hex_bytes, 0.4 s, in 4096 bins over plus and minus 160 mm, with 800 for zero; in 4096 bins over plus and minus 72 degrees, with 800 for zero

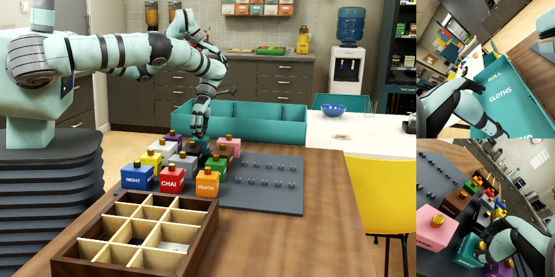R -18 357 1275, 0 100 0, -47 0 -89, 24, tips 13 21 105, 20 58 105, 5 58 105. L 15 198 1544, 0 100 0, -99 0 -12, 81, tips 13 10 103, 18 -89 104, 3 -90 105. Base. Camera 438, 0 28 96, 100 -1 0

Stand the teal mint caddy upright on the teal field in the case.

7FF7FD845800800800DF580283E8018007AF8017FF7AE801800800800800800800000800800800800800800800800800800800800
